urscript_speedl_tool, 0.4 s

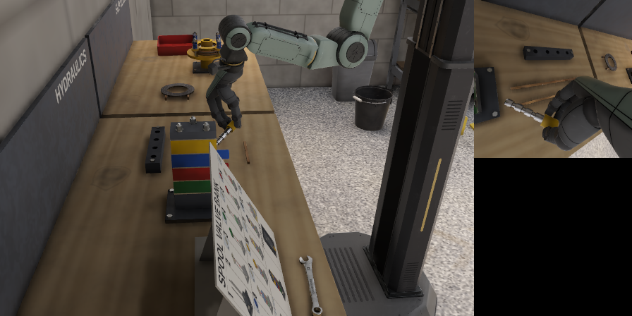R -10 566 1173, 37 91 -20, -62 40 67, 18, tips 19 37 148, 31 73 150, 8 74 149, -14 52 67. Base. Camera 733, 0 50 87, 100 -1 0

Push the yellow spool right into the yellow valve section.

speedl(in_tool([0.006, -0.148, 0.044, 0.40, 0.87, 0.74]), a=5)
rq_move(249)
set_thumb([0.000, 0.000, 0.000])
set_index([0.000, 0.000, 0.000])
set_middle([0.000, 0.000, 0.000])
set_ring([0.000, 0.000, 0.000])
set_base([0.000, 0.000, 0.000])
